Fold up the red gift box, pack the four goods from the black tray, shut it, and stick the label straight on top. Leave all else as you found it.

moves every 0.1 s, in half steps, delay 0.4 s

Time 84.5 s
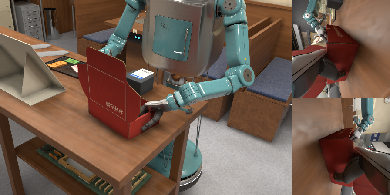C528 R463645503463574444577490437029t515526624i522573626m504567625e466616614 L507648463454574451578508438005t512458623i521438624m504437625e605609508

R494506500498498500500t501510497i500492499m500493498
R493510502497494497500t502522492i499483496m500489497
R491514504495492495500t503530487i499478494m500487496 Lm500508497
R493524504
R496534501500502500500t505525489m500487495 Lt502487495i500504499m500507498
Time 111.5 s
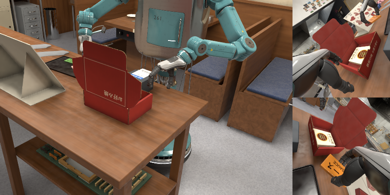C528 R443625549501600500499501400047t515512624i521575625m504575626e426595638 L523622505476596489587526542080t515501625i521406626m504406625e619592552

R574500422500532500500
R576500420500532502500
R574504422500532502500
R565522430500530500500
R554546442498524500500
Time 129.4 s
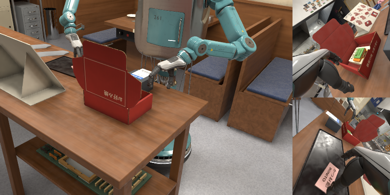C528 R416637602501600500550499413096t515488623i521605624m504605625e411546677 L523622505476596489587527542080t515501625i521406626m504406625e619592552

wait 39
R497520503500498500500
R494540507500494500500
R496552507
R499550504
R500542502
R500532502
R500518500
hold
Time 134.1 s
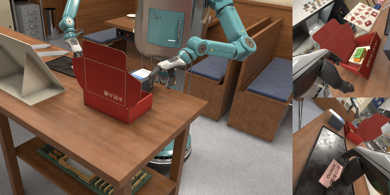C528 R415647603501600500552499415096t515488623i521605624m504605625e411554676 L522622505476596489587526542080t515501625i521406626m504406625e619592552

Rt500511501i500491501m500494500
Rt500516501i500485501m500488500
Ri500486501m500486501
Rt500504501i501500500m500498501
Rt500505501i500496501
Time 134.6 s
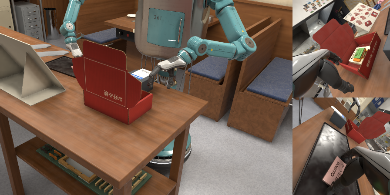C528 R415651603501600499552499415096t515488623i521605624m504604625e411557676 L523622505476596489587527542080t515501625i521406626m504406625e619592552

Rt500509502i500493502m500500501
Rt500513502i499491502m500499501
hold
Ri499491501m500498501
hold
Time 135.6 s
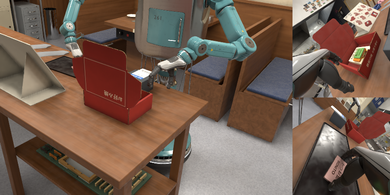C528 R415650603501600499552499415085t515497625i521596626m504598625e411557676 L523622505476596489587527542080t515501625i521406626m504406625e619592552

R499454504
R500420500
R503400497
R514402479500506500500
R527420457500514498500e503464503
R543456437500522498500e497514495
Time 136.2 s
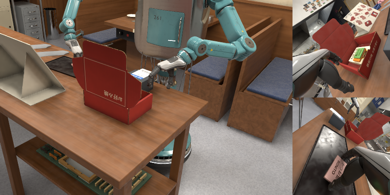C528 R415642603501600500552499415085t514497625i521597626m504598626e411549677 L522622505476596489587527542080t515501625i521406626m504406625e619592552

R553484423500526498500
R561498414500530498500
R561500408500532500500
R560498404500534502500
R562498404500534502500
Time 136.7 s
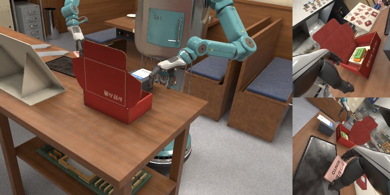C528 R423625591501600500540500408085t514497625i521597626m504598626e411545676 L523622505476596489587527542080t515501625i521406626m504406625e619592552

R561498406498534501500 L500500500
R563498407498532501500
R563500407500532500500
R563500407500532500500
R563500407500532502500t502512501i500490501m500498500
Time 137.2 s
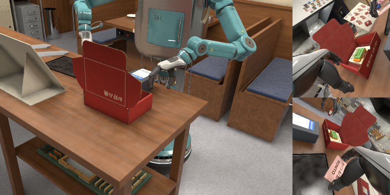C528 R438625570501600501514500401085t514497625i521597626m504598626e413574665 L522622505476596489587526542080t515501625i521406626m504406625e619592552

R565500409500532502500
R565500409500532500500
R563500409500532500500
R563500407500532502500
R563502407500532502500
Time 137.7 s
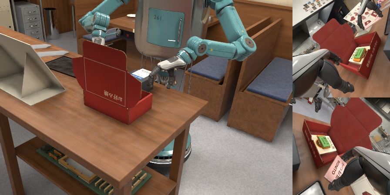C528 R457624543501600500482500402085t515497625i521597625m504598626e430596630 L522622505476596489587526542080t515501625i521406626m504406625e618592552

R563508409500530502500
R561516414500528500500
R545548437498522500500
R523584467498512501500t500512501
R505584489e518514503
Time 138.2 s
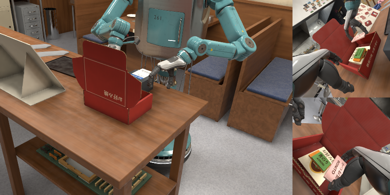C528 R474624518501600501454501411085t516497625i521597625m504598626e453596603 L523622505476596489587526542080t515501625i521406626m504406625e619592552

R499556498
R496528501
R500512502
hold
hold
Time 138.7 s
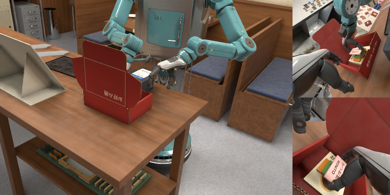C528 R480639509500600500445500417085t515497624i521596625m504598626e465595597 L522622505476596489587526542080t515501625i521406626m504406625e619592552

hold
Rt500510501i500492501
Rt500504501i500497501m500499500
Rt500499500i500501500m500501500
Rt500499500i500501500
Rt500499500i500502500m500502500
Rt500498500i500502500m500503500
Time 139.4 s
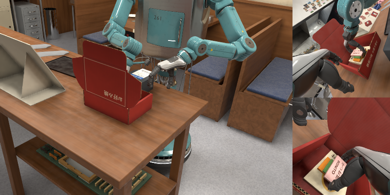C528 R480640509501600500445500417085t515497624i521597625m504598626e465596598 L523622505476596489587527542080t515501625i521406626m504406625e619592552

Rt500495500i500504500m500505500
Rt500495499i500504499
hold
hold
hold
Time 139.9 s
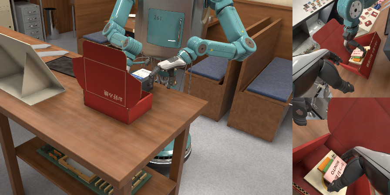C528 R480640509501600500445500417093t515493624i521601625m504602626e465596598 L523622505476596489587527542080t515501625i521406626m504406625e619592552

hold
R500498500
R500472500
R498438501t500505501i500503499m500499500
R492424516498494500500t500509501i500497499m500494500
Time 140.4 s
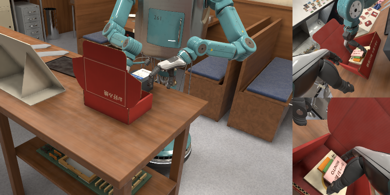C528 R480640509501600500445500417096t515490623i521600626m504604626e465596598 L522622505476596489587527542080t515501625i521406626m504406625e619592552

R483432535496488501500i500495499m500491500
R469458558491480504500t500505500i500499499m500496500
R460480574486472505500t500502500i500498499m500496500
R455492586486470505500t500505501i500498501m500499500e409524596
R455494588486470505500t500501500i500499500
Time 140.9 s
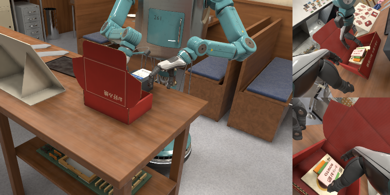C528 R479628511501600498447499415088t515496624i521597626m504600626e462594598 L523622505476596489587527542080t515501625i521406626m504406625e619592552

R455496588486468505500i500499500m500499500
R455498586486468505500t500498500
R455498586486468505500
R456496584486470505500t500499500m500499500
R471496559491478504500i500501500
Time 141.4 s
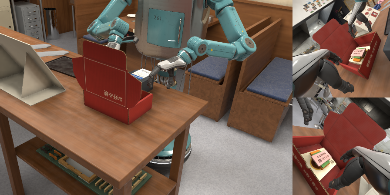C528 R467623533498599484473484405079t515501625i521594626m504596626e437600624 L522622505476596489587527542080t515501625i521406626m504406625e619592552

R487498526496490501500
hold
R500502498
hold
hold
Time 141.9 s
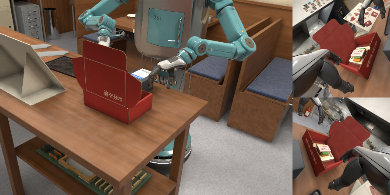C528 R458622549499597474494474404080t515499625i521594625m504595626e424594647 L522622505476596489587527541080t515501625i521406626m504406625e619592552

hold
B505504491
B514511475
B523519458
B529523449
B529523449
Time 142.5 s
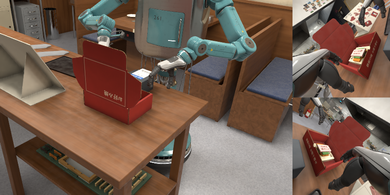C528 R458622549499597474494474404080t515499624i521594625m504594626e423593648 L523622505476596489587527542080t515501625i521406626m504406625e619592552

B523518459
B512510478
hold
hold
hold
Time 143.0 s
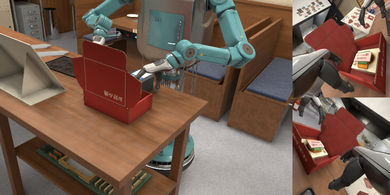C528 R448622548495597474478474406080t515499624i521594625m504594626e430593651 L504622493475596493593526527080t515501625i521406626m504406625e605592522

hold
hold
hold
R502496499499502496500 L502492500500496500500
R514474493492512473500 L513454499504480501500
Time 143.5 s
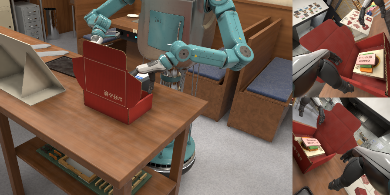C528 R446622548494597474476474407080t515499624i521594625m504594626e430593652 L501622493474596493593527524080t515501625i521406626m504406625e604592521

R526452486486522451500 L523414498508464502500
R521448481482528440500 L530390497510456502500
R505458474483528438500 L530388497510454502500
R468482465482526440500 L530390495510452501500
R436504459484526442500 L530390497510452501500
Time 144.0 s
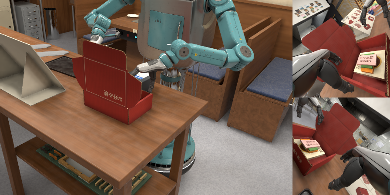C528 R448620547501596473471474408080t515499624i521594625m504594626e431594651 L502618492475596493592526530080t515501625i521406626m504406625e605592521

R416518456484524448500 L530388497510454501500
R411524454485522453500 L519394497510458501500
R409528454485522453500 L469426492506472501500
R413526459486522457500 L414462488
R444518475492514473500 L384484487500498498500
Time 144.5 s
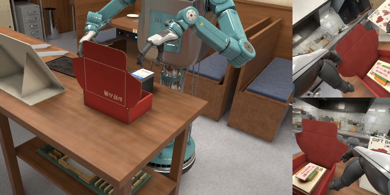C528 R444612538544576452436489424080t515499624i521594625m504594626e434598650 L511586491476597491567523570080t515501625i521406626m504406625e600583514

R480506491 L380490484
L386504479498502501500
L393524475495502505500
L422562476487500509500e473522518
L454594478478500515500
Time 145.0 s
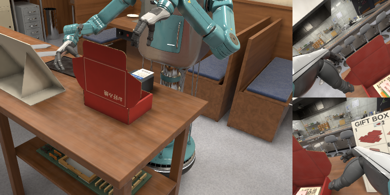C528 R426617528558553438424507435080t515499624i521594625m504594626e435599644 L498573489477597491554521581080t515501625i521406626m504406625e581576511

L479608478467500523500
L486598482460502529500
L495562495460502527500
L502524507465502524500
L507508512467500523500
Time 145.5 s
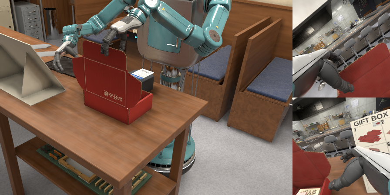C528 R425617528558553438424507435080t515499624i521594625m504594626e435600643 L475583482473595483553530580080t515501625i521406626m504406625e568578515

L509514513468500521500t500499500
L507516512467500523500
L509524513467500523500e525544539
L508544508467500523500t500498500
L503564503468500521500t500497500i500501500
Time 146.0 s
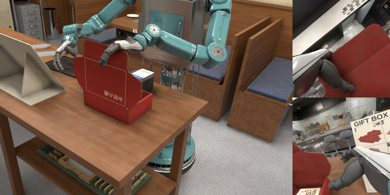C528 R426617528557553438424506435080t515499624i521594625m504594626e435599643 L474595481452573452541567562081t515502624i521406626m504406625e579597524

L499580496470500519500
L494566490470500519500t499500500
L495540495480500513500t500501500
L500512500
L515474514513500497500i500503500e520504503
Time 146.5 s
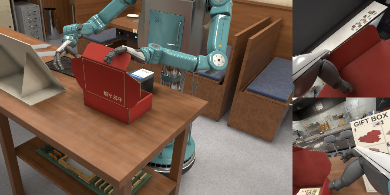C528 R426617528557553438424506435080t515499624i521594625m504594626e435599643 L475601483440547435526588539080t515500624i521405625m504406625e582608536

L530438528529500491500e538504497
R500500500 L543424527540502490500e541490477
L549434519548504490500e538472458
L552448505555502487500i500499500e532458446
L557462494559502486500e529450443
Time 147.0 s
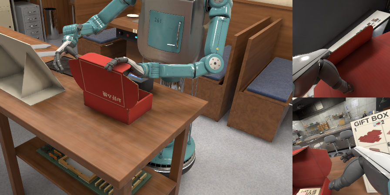C528 R426617528557553438424507435080t515499624i521594625m504594626e435599643 L476604483437537432520592533080t515501624i521405625m504406625e582610538

L560474484563502487500e528448445
L563482479565502488500
L566494469566500492500
L568510460566498498500
L569530449565498504500
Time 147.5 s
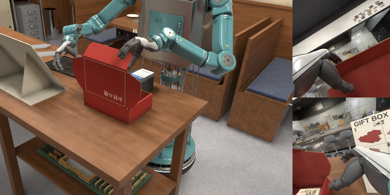C528 R426617528557553438424506435080t515499624i521594625m504594626e435599643 L489590487441569457528567569080t515501624i521406625m504406625e592602528

L569548441563496510500
L556566442553498520500
L538584450540500531500
L519598459525502537500
L507604465517502539500
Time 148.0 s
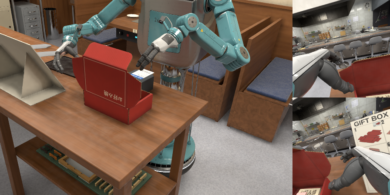C528 R426617528557553438424506435080t515499624i521594625m504594626e435600643 L507591480444583503530517594080t515501624i521406625m504406625e602592520

L505580474509500529500
L503538488502500515500
L500508498
hold
hold
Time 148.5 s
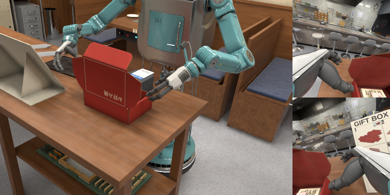C528 R426617528557553438424506435080t515499624i521594625m504594626e435600643 L515612469425559529531493595080t515501624i521406625m504406625e609599528

hold
hold
L500500502
hold
L500500502
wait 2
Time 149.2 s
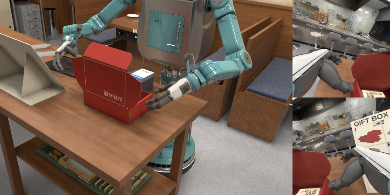C528 R426617528557553438424506435080t515499624i521594625m504594626e435600643 L515617467421553530532494595080t515501624i521406625m504406625e609601530

R501502496 L494500499502500500500
R511506472501496494500 L471506501506504500500
R524510448503492488500 L443510504512508501500
R528514433503490486500 L427512502514510502500
R529514433503490486500 L425514503514508502500
R532510438503492486500 L428512508514510502500
R538508442503492486500 L430508515514510502500
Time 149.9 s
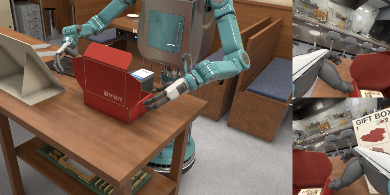C528 R428618522561551440426510433080t515499624i521594625m504594626e436600637 L509618468422552535535490593080t515501624i521406625m504406625e603601528

R547504452502490486500 L437502527512510503500
R556500467499492487500 L448500540511508505500
R556500500499508496500 L479500550505490503500
R553500526498528501500 L506502557498472501500
R546500528496538507500 L511500554491462502500
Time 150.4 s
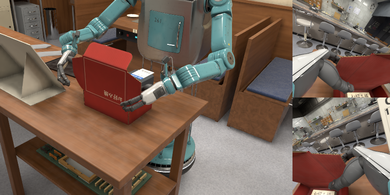C528 R437620508572545447434520428080t515499624i521594625m504594626e440599622 L492620471424545547543480588080t515501624i521406625m504406625e588599525

R545498511493540511500 L496500548489460503500
R537500493492542515500 L481500534485458502500
R526500488492544516500e598548490 L480498522481458501500
R520498485491542518500e589534484 L478498513479458503500e450538582
R517498482489542520500e582524478 L477498509479458503500e448528575
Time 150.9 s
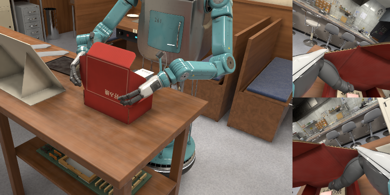C528 R449620510562543434423519440080t515499624i521594625m504594626e446606627 L489620483416543533527481594080t515501624i521406625m504406625e592606533

R518498480488542522500e577516472 L476498506476458504500e442520572
R512494485493536521500e559506472 L482494506479464501500e450512557
R487474517509512513500e488496497 L520474495491488487500e516494477
R462454550530486506500e412480523 L560456484504514470500e570474411
R459446556545462511500e364452525 L567448480503538455500e586446373
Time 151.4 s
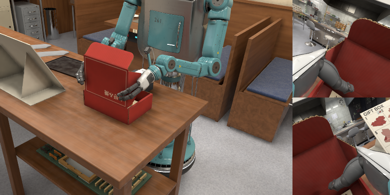C528 R454620505523542412403500475080t515499624i521594625m504594626e472617624 L483620485410542488487499599080t515501624i521406625m504406625e581618556

R466448543549444519500e352426512 L552448482499554448500e572420366
R469450533547436525500e364410500 L542448482495562447500e554404371
R470452527543434527500e387404492 L537450483492566450500
R475454516529432532500 L527452484481568460500
R480456507514430535500 L514456485472570474500
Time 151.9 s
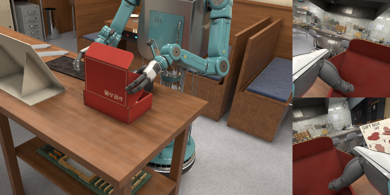C528 R448610514529565429409496459080t515499624i521595625m504594626e451609626 L494610483424565500504505600080t515501624i521406625m504406625e593609537

R486460497501430537500 L502462486466572487500
R492464490491430537500 L493464488462572496500
R495468486485430535500 L488466489460570502500
R496470484480430536500 L486470490459568506500
R494470482478430536500 L484470492459568508500
